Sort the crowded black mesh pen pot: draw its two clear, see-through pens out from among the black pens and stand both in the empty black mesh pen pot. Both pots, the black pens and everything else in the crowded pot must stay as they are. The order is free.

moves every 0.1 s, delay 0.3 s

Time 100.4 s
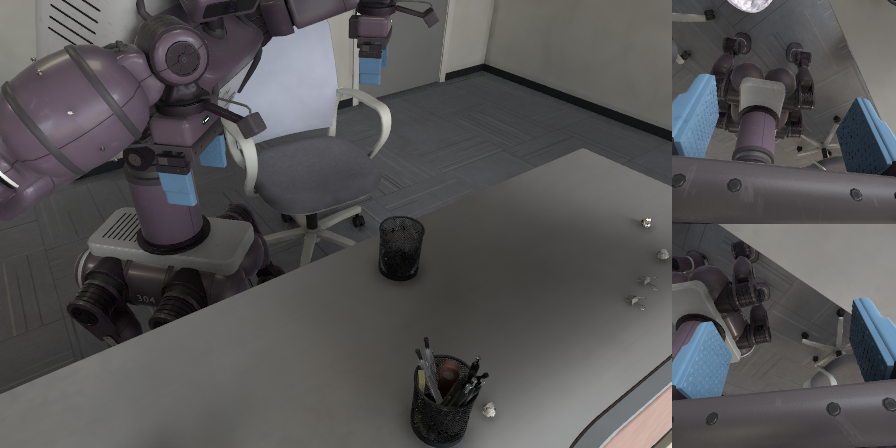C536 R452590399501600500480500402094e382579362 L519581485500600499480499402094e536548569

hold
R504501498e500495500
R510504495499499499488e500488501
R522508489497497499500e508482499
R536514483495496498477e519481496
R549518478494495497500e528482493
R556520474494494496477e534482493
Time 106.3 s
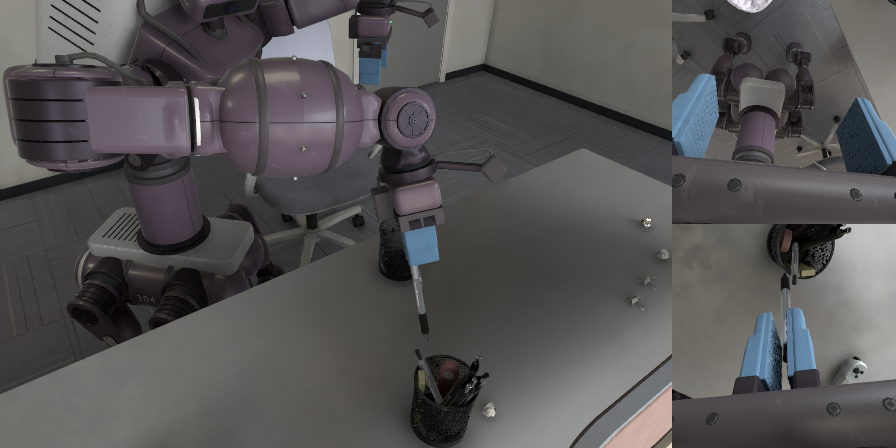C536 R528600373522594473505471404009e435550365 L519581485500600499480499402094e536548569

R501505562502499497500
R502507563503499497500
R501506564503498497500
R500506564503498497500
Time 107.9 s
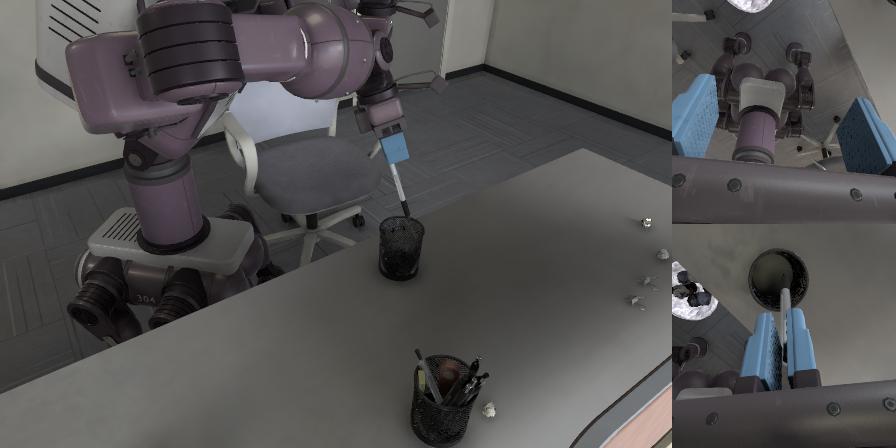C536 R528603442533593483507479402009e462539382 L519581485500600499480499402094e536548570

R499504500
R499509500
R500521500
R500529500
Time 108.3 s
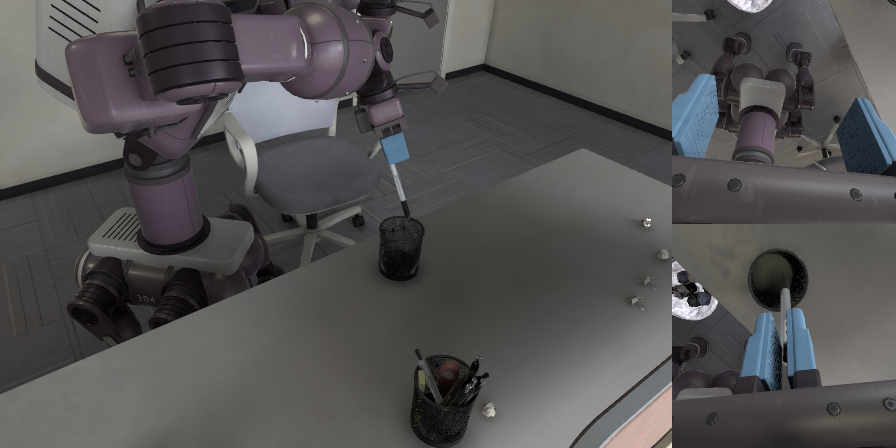C536 R528604442533593483507479402009e462539382 L519581485500600499480499402094e536548570

R499537500
R499538500e512515501
R499538500
R499536500
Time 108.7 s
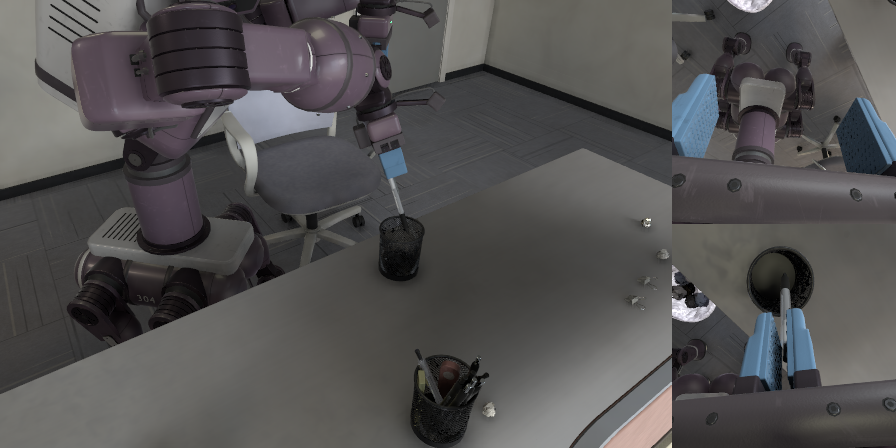C536 R528614442533593482506479402009e465542383 L519581485500600499480499402094e536548570

R500529500
R499521500
R500513500
R500509500500499500514
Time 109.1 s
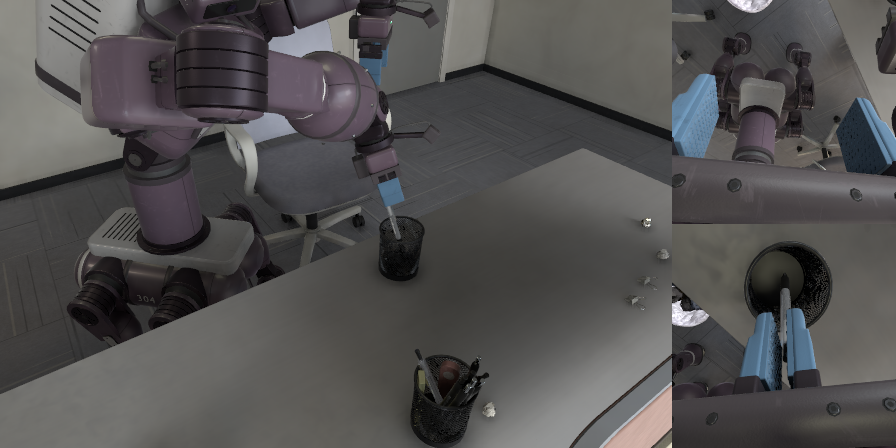C536 R528629442533593482507479402009e470547385 L519581485500600499480499402094e536548569

hold
hold
hold
hold
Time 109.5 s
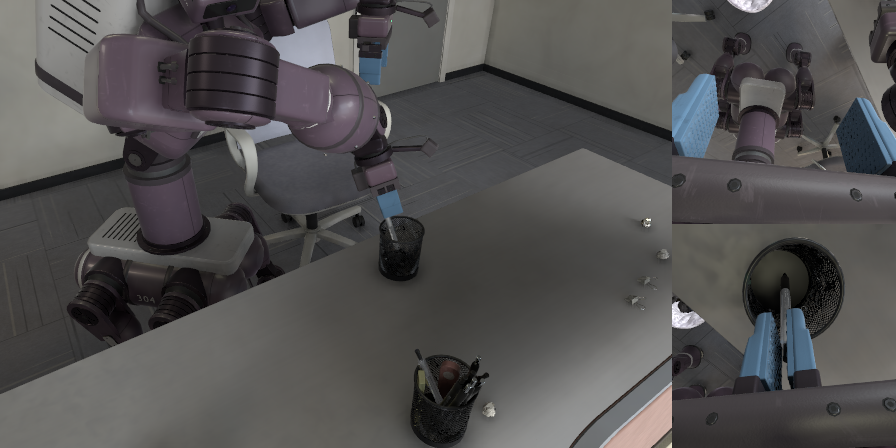C536 R528633442533593483507479402009e472548385 L519581485500600499480499402094e536548569

hold
hold
hold
R499495500
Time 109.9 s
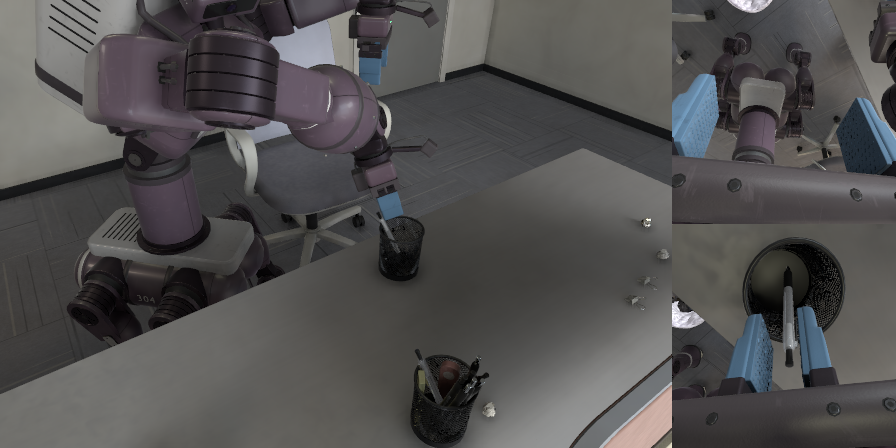C536 R528633442533593483507479402023e472548385 L519581485500600499480499402094e536548570

R498490501
R497480501
R496473499500501500500e487491493
R495472489500502500500e481494488
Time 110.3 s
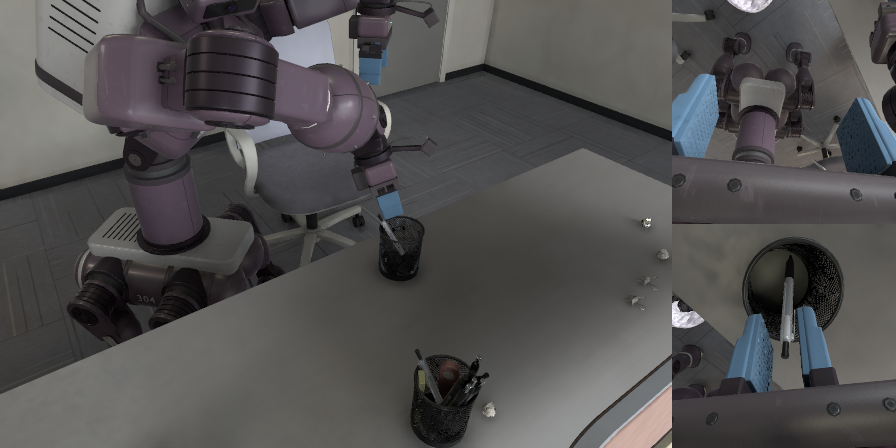C536 R528631442533593483507479402023e471548385 L519581485500600499480499402094e536548569

R495477476500503501500
R496485460499505502500
R498492447499506503500
R498499437498507503500
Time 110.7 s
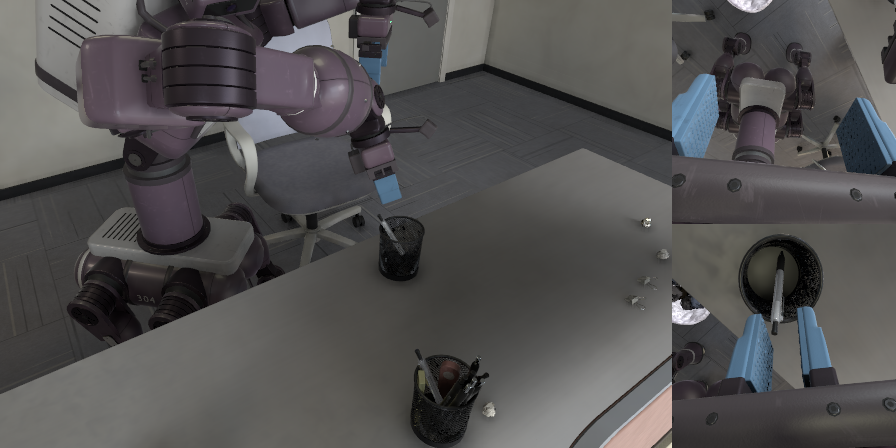C536 R526621438533593482505479402023e464545380 L519581485500600499480499402094e536548569

R499502432498508503500e465512477
R499503431498508503500e468514480
R499503430498508504500
R498503430498508504500
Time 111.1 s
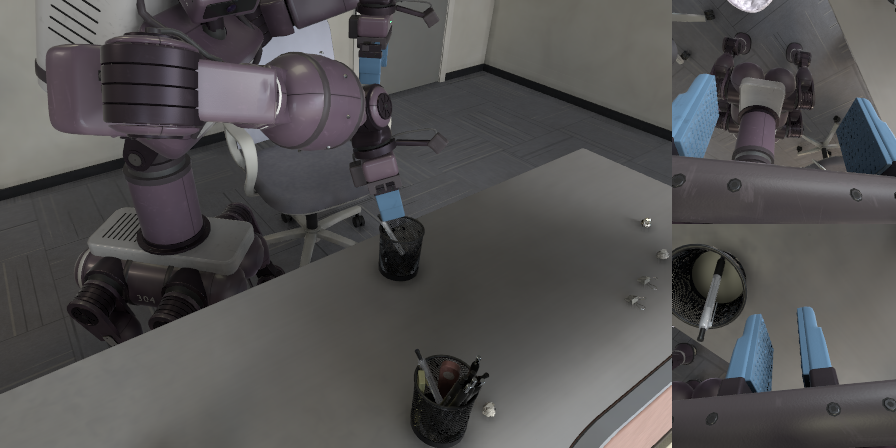C536 R525619414527594477497477403023e450547371 L519581485500600499480499402094e536548570

R499503431498508503500
R499505435498507502500
R500507441498506502500
R501509452498505502500
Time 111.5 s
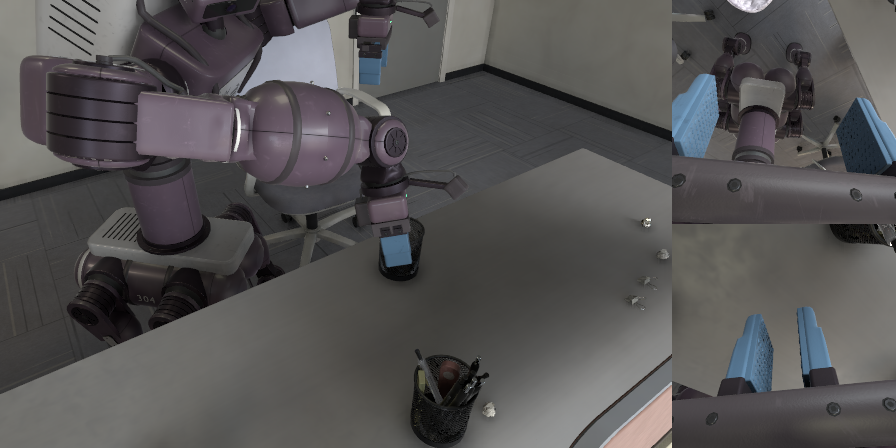C536 R525620386520594473487475404023e440551366 L519581485500600499480499402094e536548570

R502511463499504502500
R502510477499503501500
R501508487
R501503496e500505499
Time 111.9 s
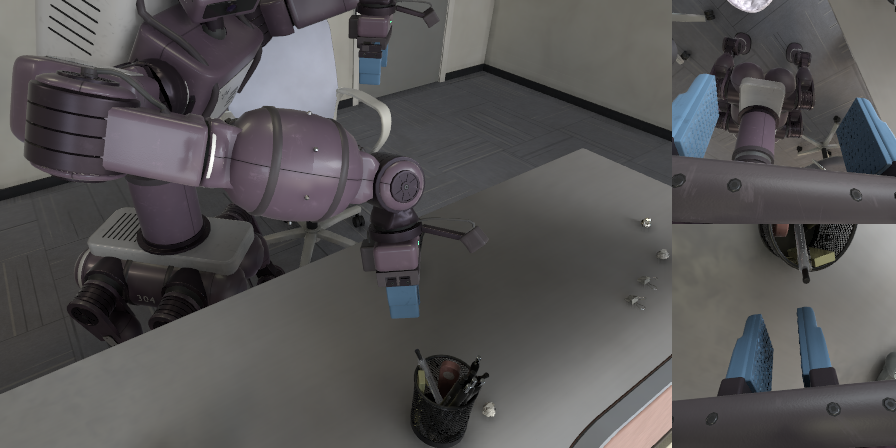C536 R525624366515594470481473406023e437553364 L519581485500600499480499402094e536548570

R501501499e500504499
hold
hold
hold
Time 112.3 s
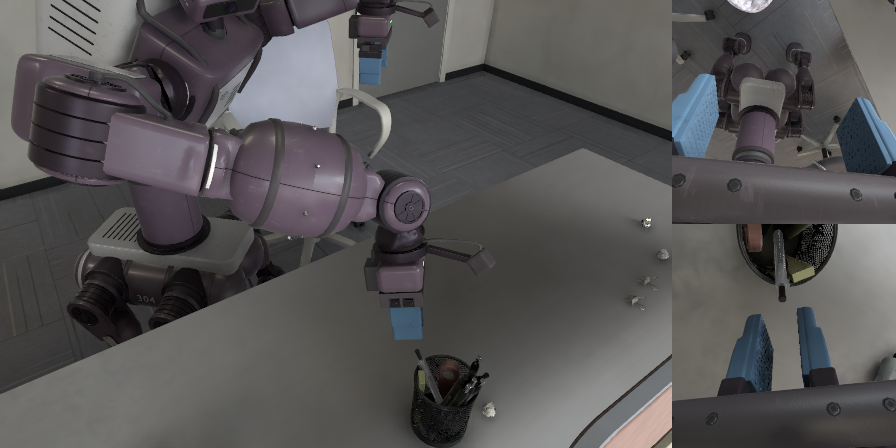C536 R526626362514594470480473406023e438553364 L519581485500600499480499402094e536548569

R501503499
R502505498
R503509496
R505513495
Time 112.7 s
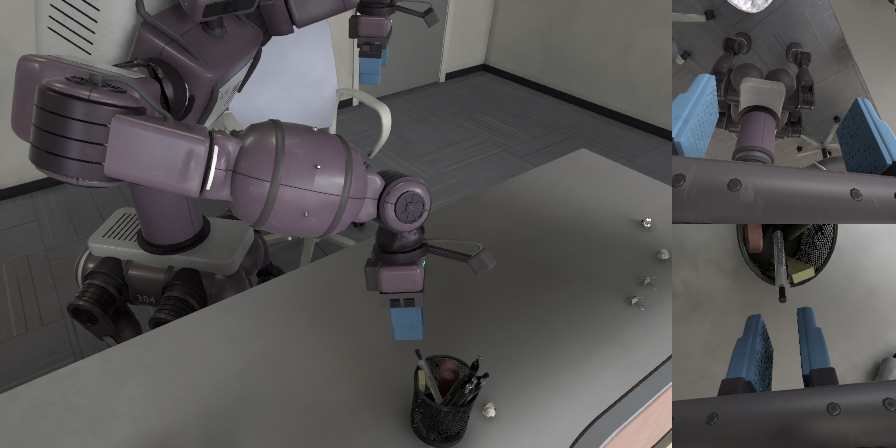C536 R526626362514594469480473406023e438554364 L519581485500600499480499402094e536548570

R507515494
R507515494
R506514495
R505512495
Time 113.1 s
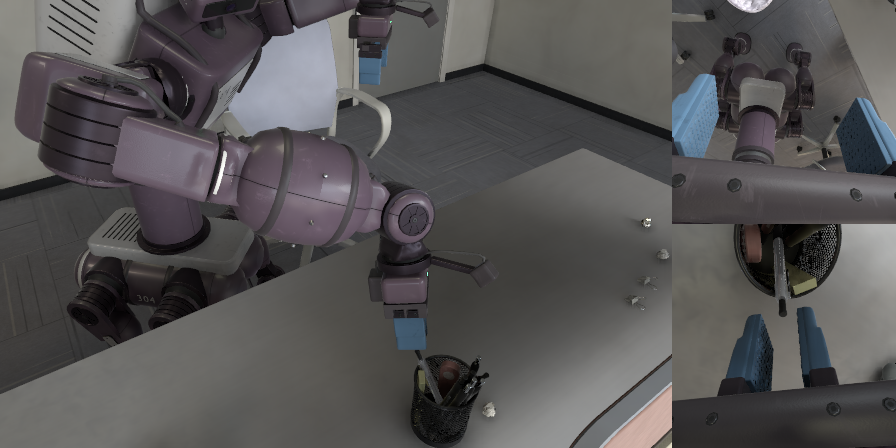C536 R528631360514594469480473406023e441554365 L519581485500600499480499402094e536548570

R504509496
R503506497
hold
hold
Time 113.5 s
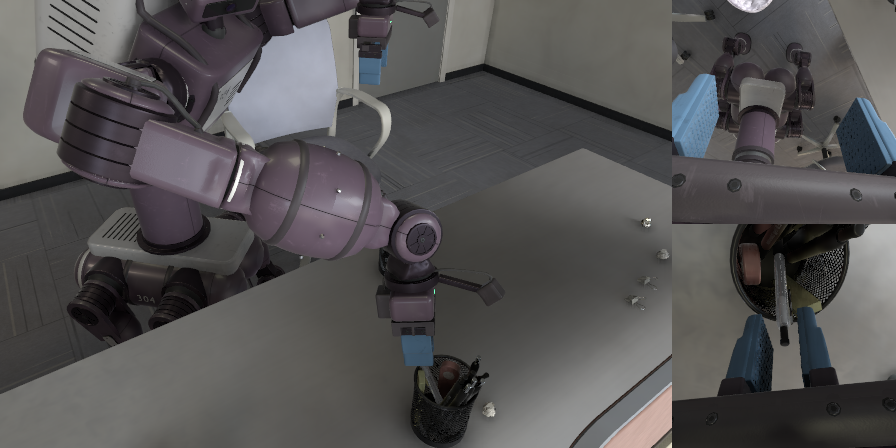C536 R530636358514594469480472406023e445555366 L519581485500600499480499402094e536548570

hold
R500500500500500500477
hold
hold
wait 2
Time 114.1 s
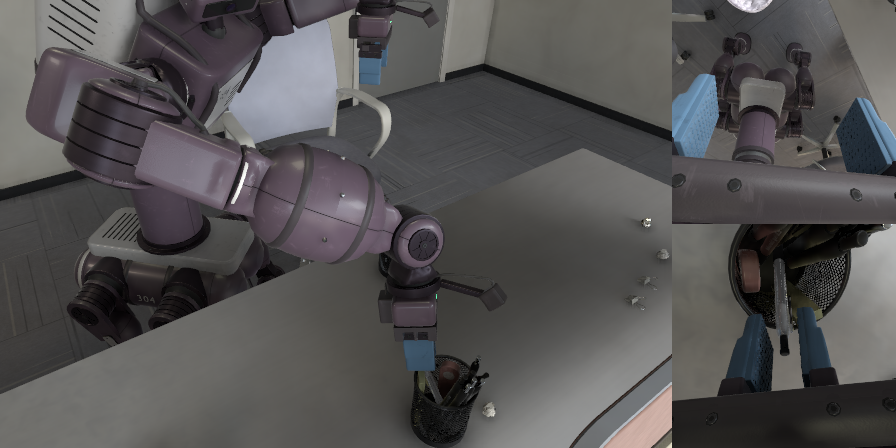C536 R531636358514594469480473406023e446555367 L519581485500600499480499402094e536548570

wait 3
R499497501
R498494503
R494486505
R490478509
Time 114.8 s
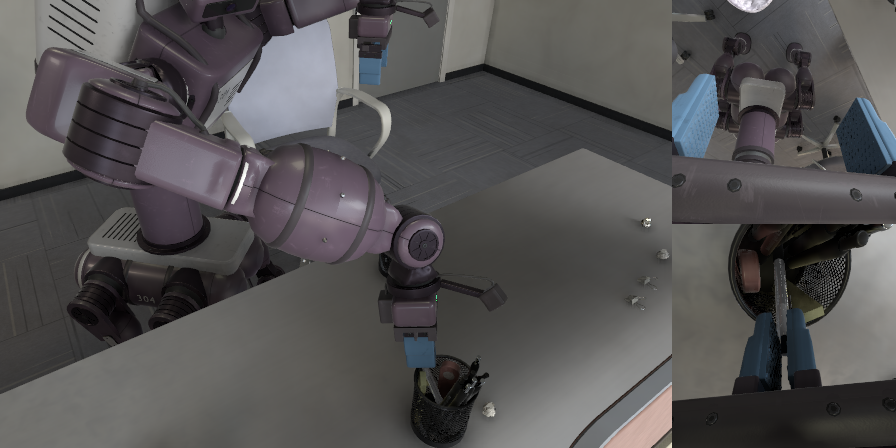C536 R531636358514594469480473406009e446555367 L519581485500600499480499402094e536548570

R485468512
R482462516
R480458517
R480457518
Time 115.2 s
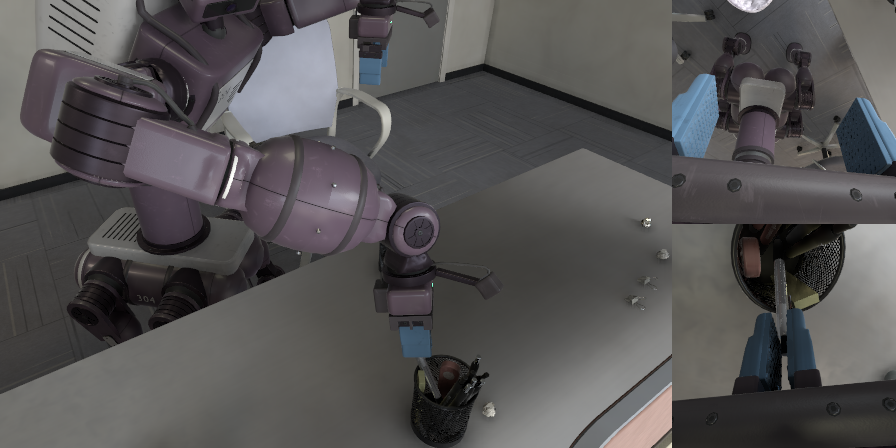C536 R528630361515594469480473406009e439554365 L519581485500600499480499402094e536548570

R481458520501500500500
R484461524502501500500
R491470533503503501500
R498478543504504502500
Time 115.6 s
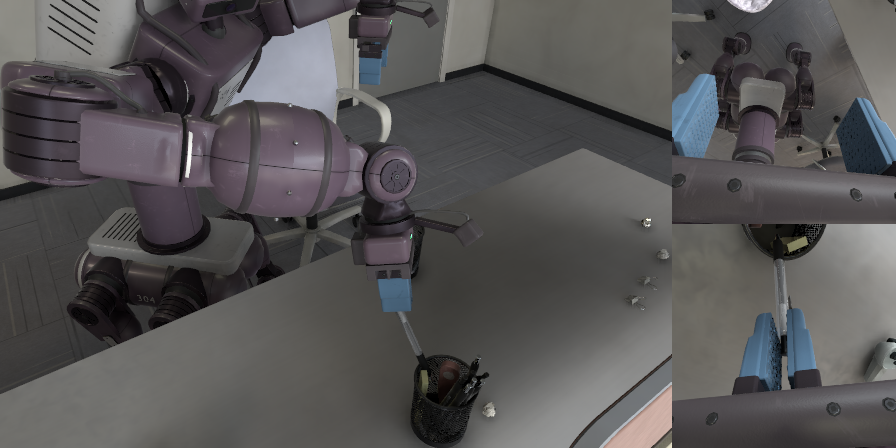C536 R520613368515594469480473406009e428553362 L519581485500600499480499402094e536548570

R507488553506505502500e525489507
R512494560507506502500e533487510
R514498564508507502500e538486515
R515498565508507502500e539485518
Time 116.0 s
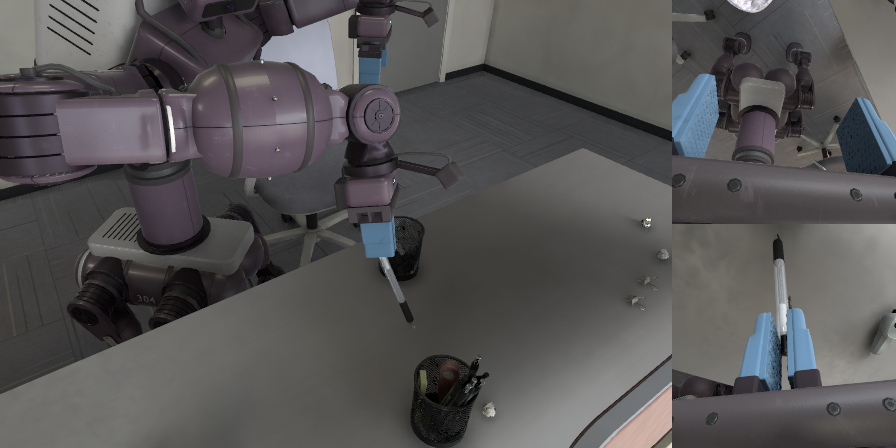C536 R516602382513595473477476406009e431550364 L519581485500600499480499402094e536548569

R514498565509508501500
R515499564509508501500
R515499564509507501500
R515499563508507502500e538491526
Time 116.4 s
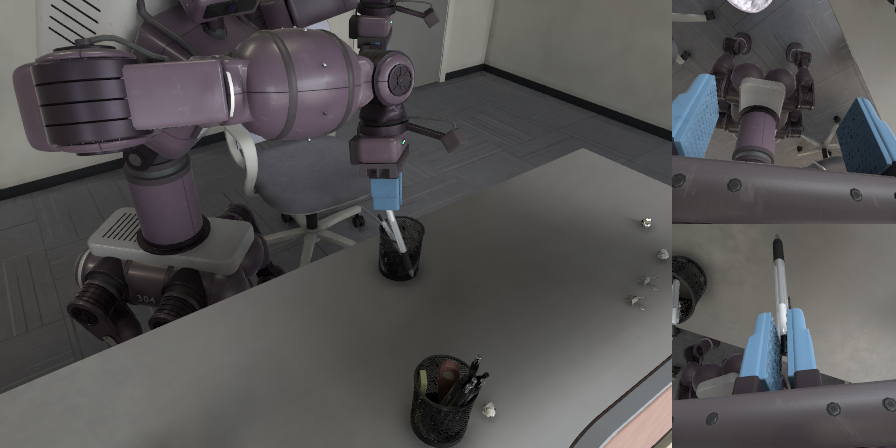C536 R521600407508598482468486406009e446545371 L519581485500600499480499402094e536548569

R513501556507506501500
R511504546506505501500
R508504531505504500500
R505503520
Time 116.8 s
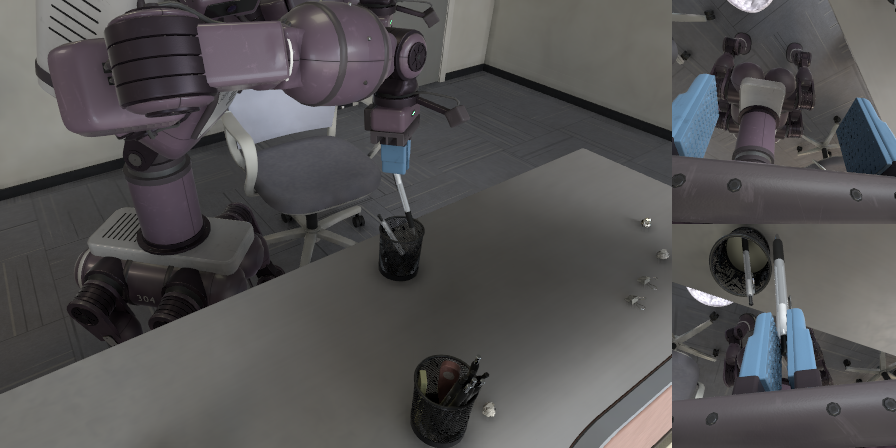C536 R527600433504600493459495409009e461540381 L519581485500600499480499402094e536548569

R502502509502501500500
hold
hold
hold
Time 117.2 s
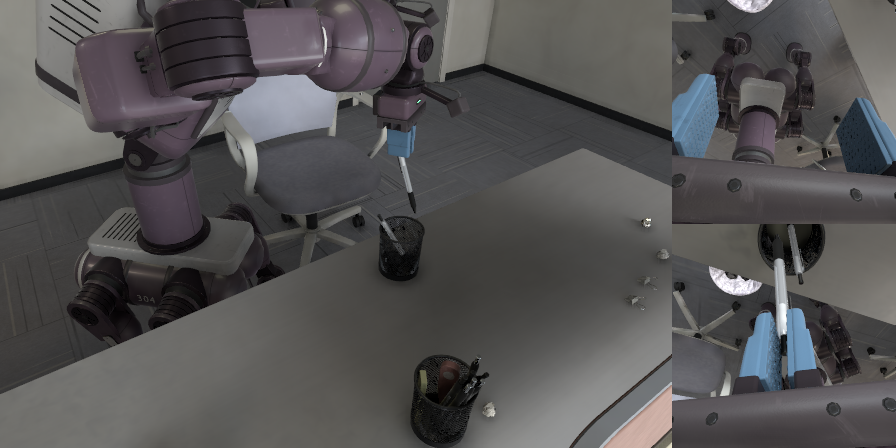C536 R529601444504600498455500411009e466539386 L519581485500600499480499402094e536548570

hold
R500505499500500501500
R500511499501500503500
R501522500502500504500
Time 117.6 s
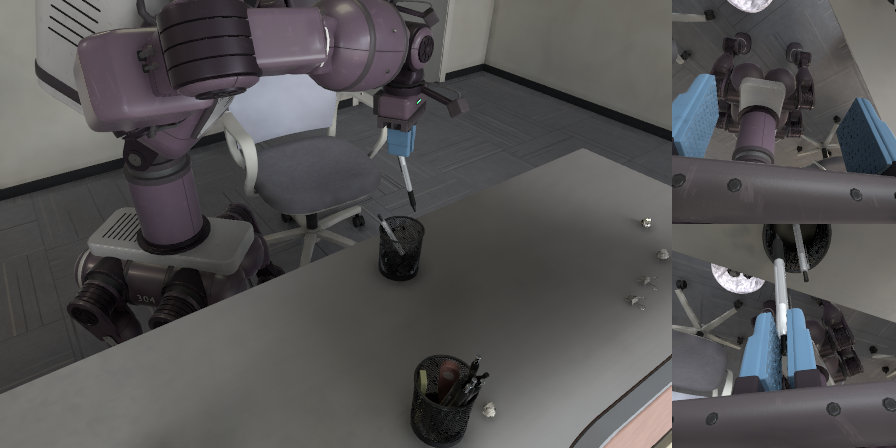C536 R530602445504600498455500411009e467539386 L519581485500600499480499402094e536548570

R501531500503500504500
R500538500502500503500e510515500
R499540499501501502500e511518500
R499539500e510517500
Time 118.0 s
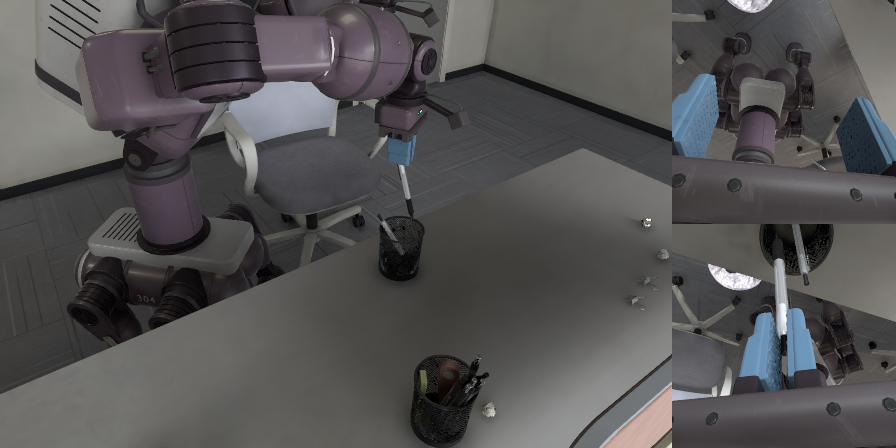C536 R530607445500600500455500411009e468541386 L519581485500600499480499402094e536548570

R499537500500500500500e509523497
R500530500e507527494
R500523500e504526493
R500514500e502519495
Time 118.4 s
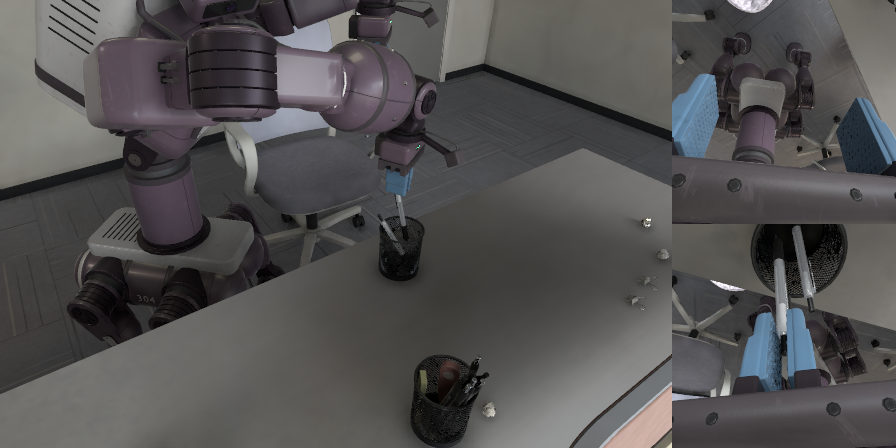C536 R530625445497600501454500411009e473549386 L519581485500600499480499402094e536548569

R500508501500500500514e501512497
Re501506499
hold
R500500500
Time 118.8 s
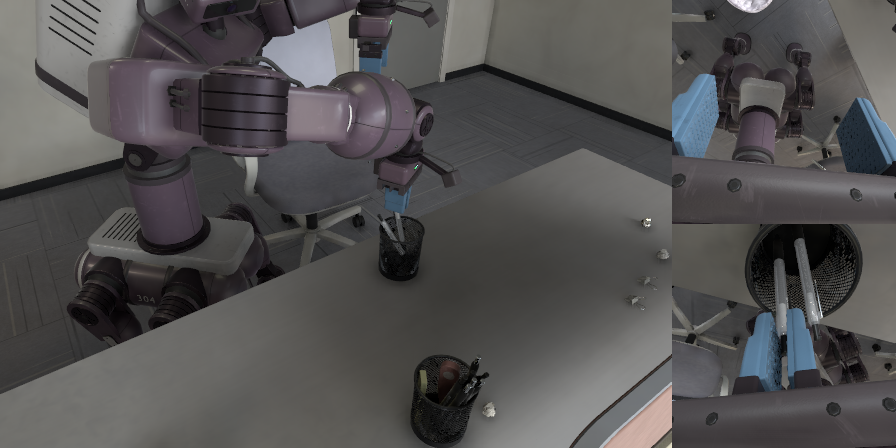C536 R530632445497600502454500411009e475558384 L519581485500600499480499402094e536548570

hold
hold
hold
hold
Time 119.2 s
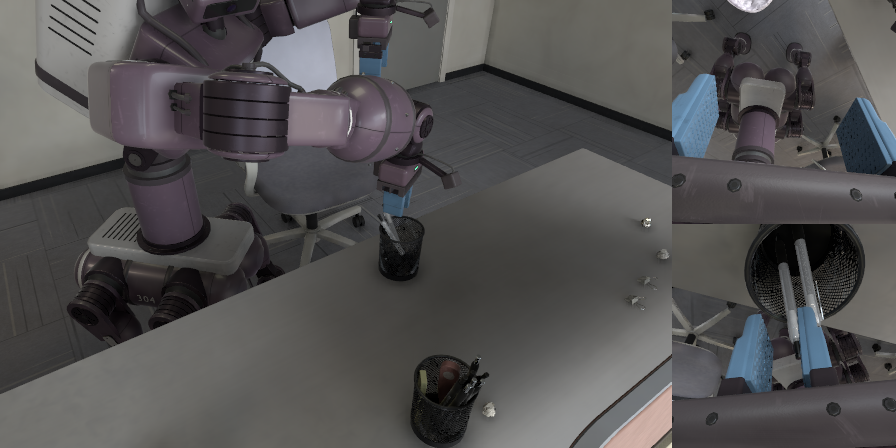C536 R530632445497600502454500411023e475558384 L519581485500600499480499402094e536548570

R500495500
R499489501
R498478501
R498468502500500500535
R498459501e492487498
R499455501500500500540e492488498
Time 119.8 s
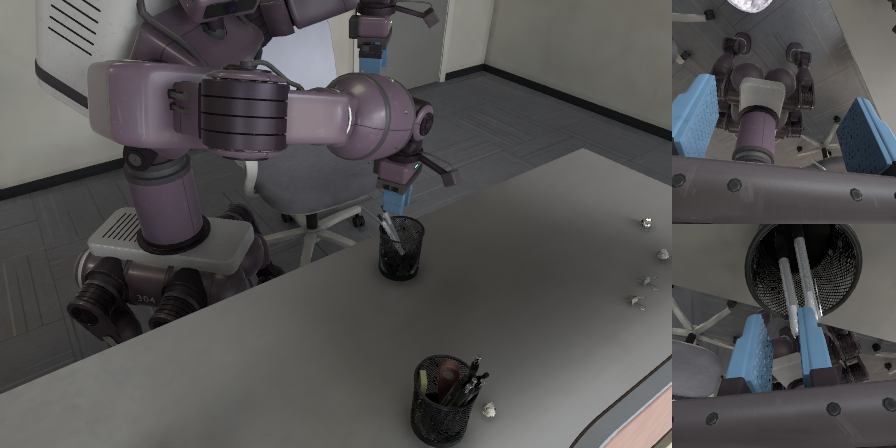C536 R529629445497600502454500411023e474556384 L519581485500600499480499402094e536548569

R500456500500500500540
R500461500500500500540
R500472500500500501540
R500482500500500500539
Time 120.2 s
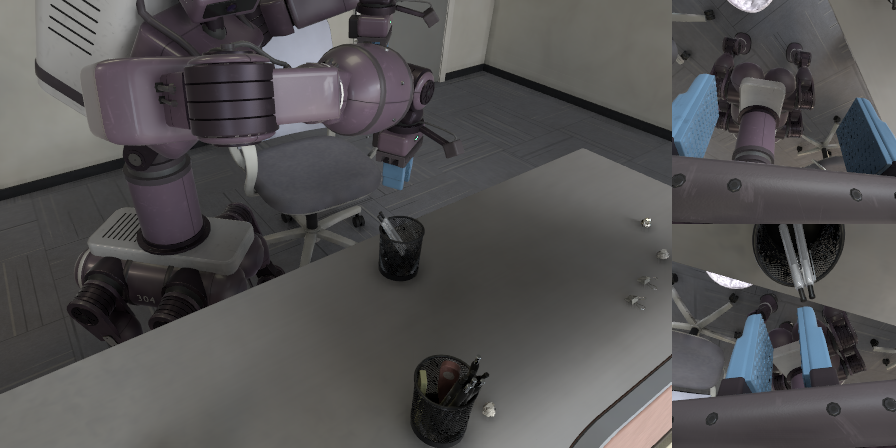C536 R529613445497600502454500411033e470551383 L519581485500600499480499402094e536548570

R501492500500500500500
hold
hold
hold
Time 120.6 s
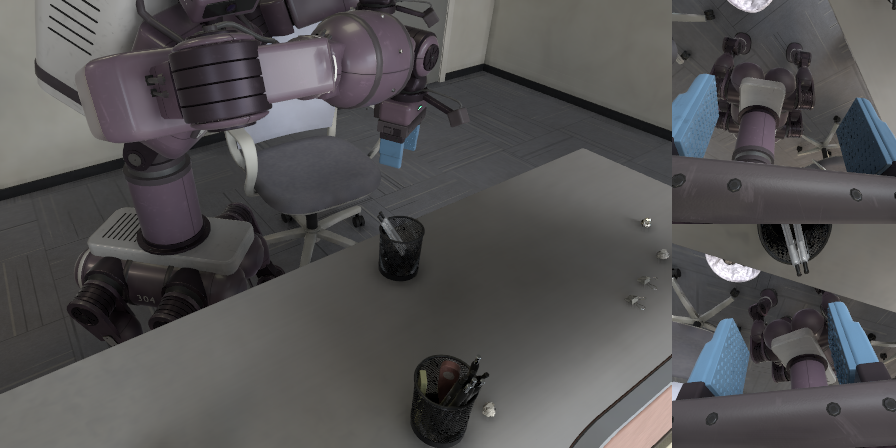C536 R529603445497600502454500411063e469548383 L519581485500600499480499402094e536548570

hold
hold
hold
hold
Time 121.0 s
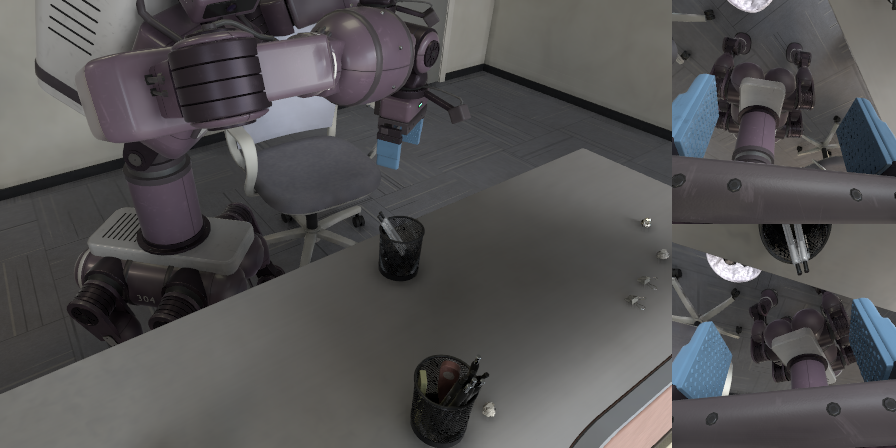C536 R529602445497600502454500411093e469547383 L519581485500600499480499402094e536548569

hold
hold
hold
hold
